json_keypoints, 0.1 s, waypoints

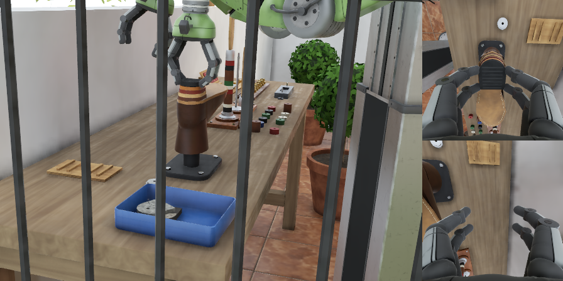R 478 -213 1072, 30 -2 -95, 90 -32 29, 76, tips 19 -46 147, 18 46 147, -18 46 147, -18 -47 147. L 350 -57 1013, 2 -1 -100, 95 -33 2, 40, tips 19 27 145, 18 -29 145, -18 -29 145, -18 28 145. Base. Camera 376 1065 1195, -6 -96 -28, -100 5 4
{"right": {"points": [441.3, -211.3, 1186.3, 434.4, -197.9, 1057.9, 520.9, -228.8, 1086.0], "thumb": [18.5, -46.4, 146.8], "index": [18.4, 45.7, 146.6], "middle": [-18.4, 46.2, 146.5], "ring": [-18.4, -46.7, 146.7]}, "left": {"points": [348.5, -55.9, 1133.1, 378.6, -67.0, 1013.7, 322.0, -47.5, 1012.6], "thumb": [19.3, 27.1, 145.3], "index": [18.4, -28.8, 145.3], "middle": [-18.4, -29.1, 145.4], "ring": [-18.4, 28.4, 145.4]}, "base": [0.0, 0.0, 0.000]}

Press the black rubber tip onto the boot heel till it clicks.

{"right": {"points": [443.6, -212.4, 1185.6, 435.9, -198.6, 1057.1, 523.2, -229.8, 1085.1], "thumb": [18.5, -46.3, 146.8], "index": [18.4, 45.3, 146.6], "middle": [-18.4, 46.0, 146.5], "ring": [-18.4, -46.7, 146.6]}, "left": {"points": [348.3, -55.5, 1125.4, 369.7, -62.9, 1005.4, 326.6, -48.0, 1005.4], "thumb": [18.8, -10.2, 127.2], "index": [18.4, 23.2, 115.2], "middle": [-18.4, 23.4, 115.2], "ring": [-18.4, -23.3, 115.3]}, "base": [0.4, -0.3, 0.000]}
